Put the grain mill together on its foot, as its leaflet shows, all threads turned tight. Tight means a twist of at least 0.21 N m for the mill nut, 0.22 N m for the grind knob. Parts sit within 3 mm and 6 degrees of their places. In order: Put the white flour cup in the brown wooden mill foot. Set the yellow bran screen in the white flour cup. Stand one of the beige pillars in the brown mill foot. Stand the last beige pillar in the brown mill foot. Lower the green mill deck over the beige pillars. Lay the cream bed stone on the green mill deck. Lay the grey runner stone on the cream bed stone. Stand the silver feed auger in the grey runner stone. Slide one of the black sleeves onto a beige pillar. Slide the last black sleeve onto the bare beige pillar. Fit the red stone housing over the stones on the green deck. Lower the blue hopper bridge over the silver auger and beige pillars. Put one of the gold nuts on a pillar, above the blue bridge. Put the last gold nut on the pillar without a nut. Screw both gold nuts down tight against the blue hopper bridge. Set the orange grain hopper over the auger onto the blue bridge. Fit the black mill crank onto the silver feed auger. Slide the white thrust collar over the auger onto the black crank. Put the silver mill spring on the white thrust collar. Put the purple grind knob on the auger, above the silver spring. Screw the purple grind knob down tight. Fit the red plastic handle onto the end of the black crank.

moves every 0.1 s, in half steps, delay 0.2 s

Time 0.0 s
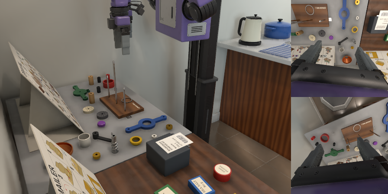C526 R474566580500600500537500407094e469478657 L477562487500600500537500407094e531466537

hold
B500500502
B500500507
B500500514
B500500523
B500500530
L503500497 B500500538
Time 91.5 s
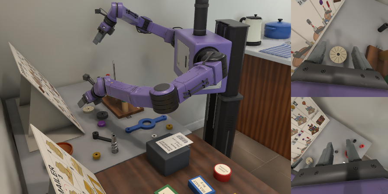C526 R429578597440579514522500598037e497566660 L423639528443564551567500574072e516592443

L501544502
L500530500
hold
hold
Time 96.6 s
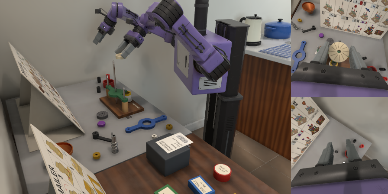C526 R429578597440579514522500598037e497566660 L467582541436565459446500584056e520527483

L468504481
L482502488
hold
hold
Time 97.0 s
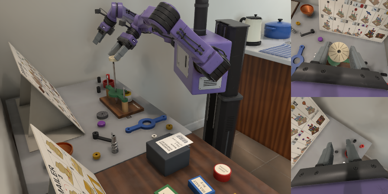C526 R429578597440579514522500598037e497566660 L459583536436565459446500584056e517531480

hold
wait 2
L500502500
L500506500
L500510500
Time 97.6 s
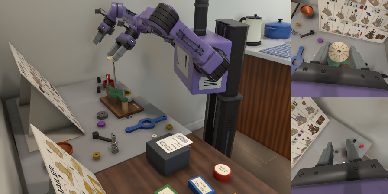C526 R429578597440579514522500598037e497566660 L458583535436564459446500584056e517532479

L501512502
L501512502
L501512502
L502510499
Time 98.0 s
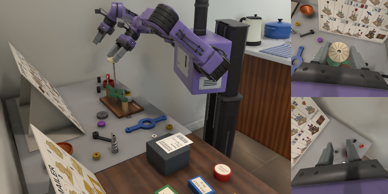C526 R429578597440579514522500598037e497566660 L458585535436564458446500584056e516532479

L502512499
L502512499
L500512500
L500510500
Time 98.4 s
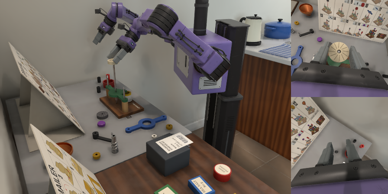C526 R429578597440579514522500598037e497566660 L458587536436564459446500584056e516532479

hold
hold
hold
hold
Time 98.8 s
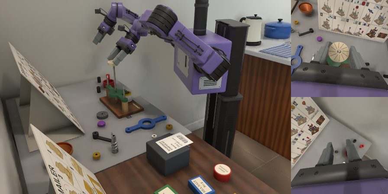C526 R429578597440579514522500598037e497566660 L458589536436564459446500584056e516533480

hold
L500526500
L500554500e480524500
L500586500502502499500
L500600500
L500610500e467544514
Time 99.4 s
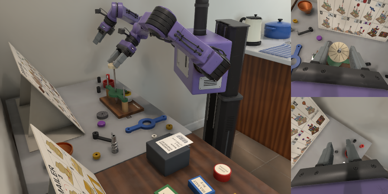C526 R429578597440579514522500598037e497566660 L458594536436564458446500584056e515534480

L503612501e467548519
L503608501e467548519
L502598499e471546519
L502578499e479538516
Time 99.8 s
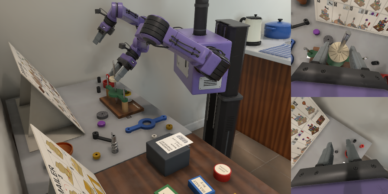C526 R429578597440579514522500598037e497566660 L458612536435565459446500584056e509541482

L502558499e483532512
L503534501e491518508
hold
L500504500
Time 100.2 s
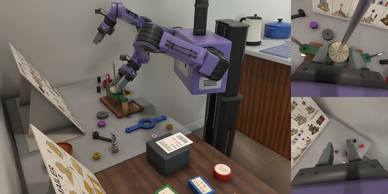C526 R429578597440579514522500598037e497566660 L458624536435565459447500585056e505548485

hold
hold
L500500500500500500500
hold
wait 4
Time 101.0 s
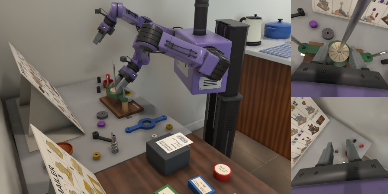C526 R429578597440579514522500598037e497566660 L459625536435564459447500585056e504549485

hold
hold
L500500500500500500511
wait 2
L500486500502500499500
L500464500
L499430498e519466483
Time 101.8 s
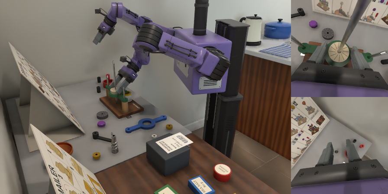C526 R429578597440579514522500598037e497566660 L458625536435564459447500585067e504549485

L501402497e527454477
L502380499e535448474
L502368499e540446476
L499362498e541446480
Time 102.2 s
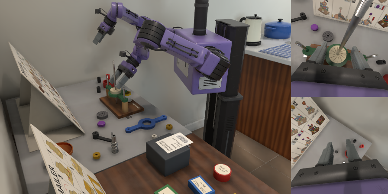C526 R429578597440579514522500598037e497566660 L458616536435565460447500585067e507544483

L497360499e542450482
L484364494498504501500e534464477
L462372488498510501500e521484469
L433390477501518502500e503512455
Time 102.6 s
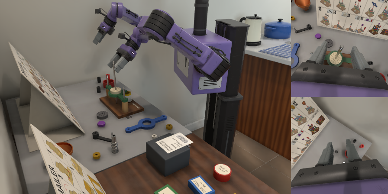C526 R429578597440579514522500598037e497566660 L458594535435565460447500585067e514535479

L407412466501526502500e488538442
L396440445501532502500e482560423
L395462423499536503500e486572408
L408482403499538503500e500578393
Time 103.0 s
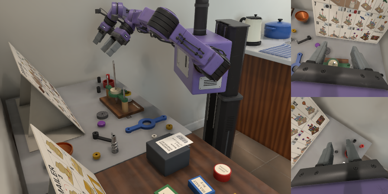C526 R429578597440579514522500598037e497566660 L450575533432565466454499589067e515535473

L422500390499540503500e514582387
L442532396499544503500e525590387
L463568414499546503500e535596389
L489602444499546503500e538596405
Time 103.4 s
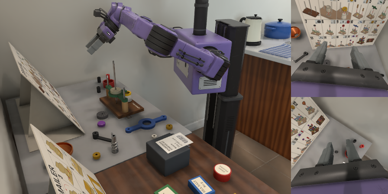C526 R429578597440579514522500598037e497566660 L434570519426565481474499597067e514547457

L509622476499542503500e538588422
L526632500500540500500e537582438
L533636512500538500500e535578450
L536636513500536500500
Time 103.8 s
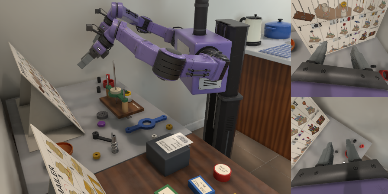C526 R429578597440579514522500598037e497566660 L430584508423564500500500600067e520562440

L536638513500536500500
L536636513500536500500
Re500500500 L536636513500536500500e535562474
L533628512500534500500e531560480
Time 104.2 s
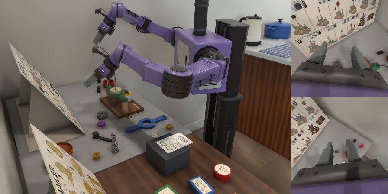C526 R429578597440579514522500598037e497566660 L435606510425564516521500598067e526574433

L533618510500532500500
L525600507500524500500
L518580505500516500500
L508554503
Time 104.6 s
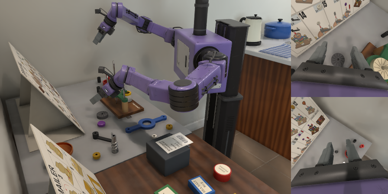C526 R429578597440579514522500598037e497566660 L441628512430564530540500592067e531584429

hold
hold
L500502500
hold
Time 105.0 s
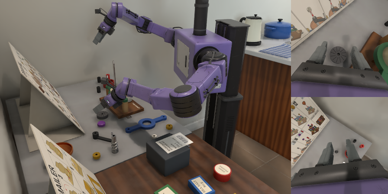C526 R429578597440579514522500598037e497566660 L443639512432564535546500589067e532588429

hold
L501520502
L502538504
L504548505
L502542504e500526504
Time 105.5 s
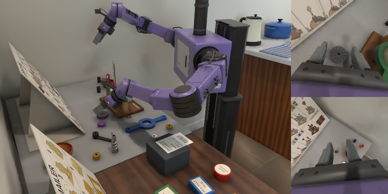C526 R429578597440579514522500598037e497566660 L443639512432564535546500589067e532588429

L501528502
hold
hold
L502500499500500500460
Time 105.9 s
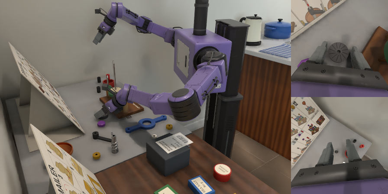C526 R429578597440579514522500598037e497566660 L443647513432564535546500589067e532592430

L502500499500500500460
L502500499500500500460
L500500500500500500490
L500500500500500500490
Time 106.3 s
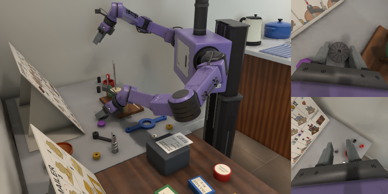C526 R429578597440579514522500598037e497566660 L444647513432564535546500589056e532592430

L500500500500500500490
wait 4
L499474498
L499448498
L500410500
L501388502500498500500e503452492
L501372502500494500500e500448496
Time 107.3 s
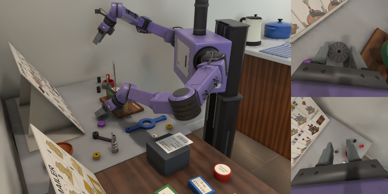C526 R429578597440579514522500598037e497566660 L443643513432564535546500589056e532591429

L501364502500490500500e498448496
L503362501500484500500e494444502
L503360501500482500500e492444506
L503360501500480500500e488436512
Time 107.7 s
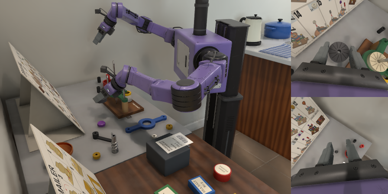C526 R429578597440579514522500598037e497566660 L443622513431564533543500590056e532582428

L503360501500480500500e487438514
L503358503500478500500e483434521
L509362507500476500500
L524370520500476500500
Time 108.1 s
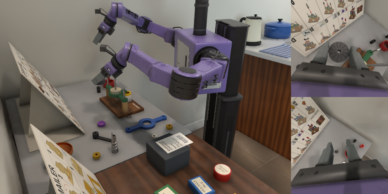C526 R429578597440579514522500598037e497566660 L444599513428564525532500595056e531572429

L542384536500474500500
L565414559500474500500
L581444576500474500500e476414560
L593472589500476500500e476416569
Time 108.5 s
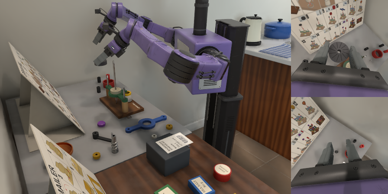C526 R429578597440579514522500598037e497566660 L448579516425564515519500598056e528560434

L595492588500478500500e479418577
L583516577499480498500e483426577
L567536560499482498500e486442569
L543548540499486498500e486464554
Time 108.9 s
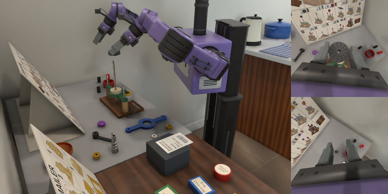C526 R429578597440579514522500598037e497566660 L463573530423564504505500600056e525546444

L525548522500490500500e487482536
L513534510500494500500e491494519
L505518502
hold
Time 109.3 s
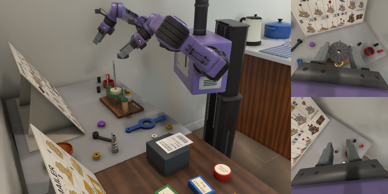C526 R429578597440579514522500598037e497566660 L470581537424564497497500600056e522538454

hold
hold
L480502500
L461502500
L445504498
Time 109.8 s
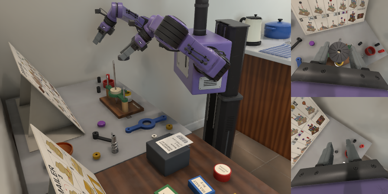C526 R429578597440579514522500598037e497566660 L471582537424564497496500600056e522538455

L440504498
L449504498
L460504498501500502500e483520501
hold
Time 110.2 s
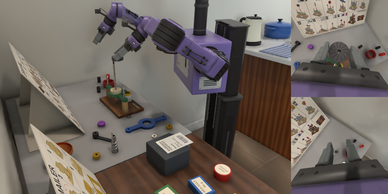C526 R429578597440579514522500598037e497566660 L462583537424565497496500600056e519541456

hold
hold
L500498500
hold
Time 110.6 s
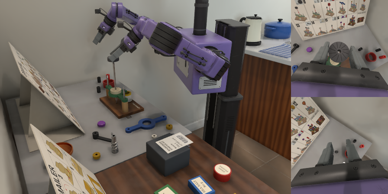C526 R429578597440579514522500598037e497566660 L458583537423564497496500600056e517543456

hold
L500502500
L500506500
L500510500
L501510502
L501512502
L502512499
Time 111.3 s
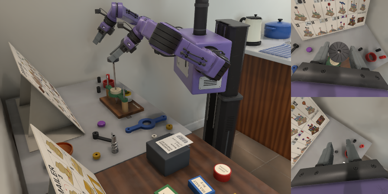C526 R429578597440579514522500598037e497566660 L458584537423564497496500600056e517543456

L502512499
L502512499
L500510500
L500512500
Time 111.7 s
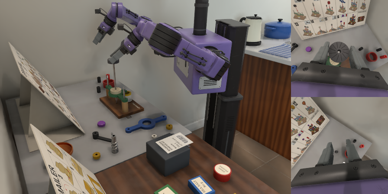C526 R429578597440579514522500598037e497566660 L458586537423564497496500600056e517544456

L500508500
hold
hold
hold
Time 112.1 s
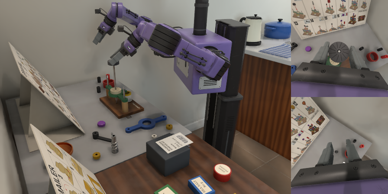C526 R429578597440579514522500598037e497566660 L458588537423564497496500600056e516544456

L502524499
L502550499e487522501
L502580499e478536501
L500594500e474542505
L500602500e473544507
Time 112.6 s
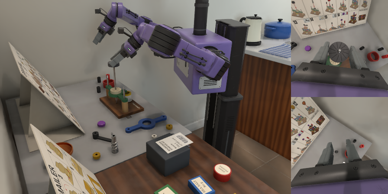C526 R429578597440579514522500598037e497566660 L458591537423564497496500600056e516545456

L503604501e474544509
L503598501e475544508
L502588499e478542510
L502570499e482534510
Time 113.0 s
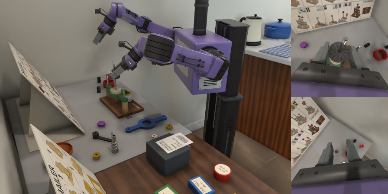C526 R429578597440579514522500598037e497566660 L458608537423564497496500600056e511553457

L502552499e487526506
L502530499
hold
hold
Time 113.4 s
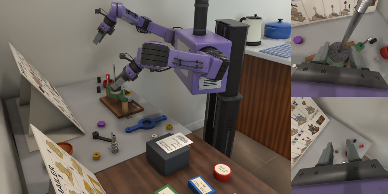C526 R429578597440579514522500598037e497566660 L458621537423564497496500600056e508559459

hold
hold
R498532490500496500500 L500502500501500497515
R496568480500490500500 L503500501
R494606470500484500500 L520488500
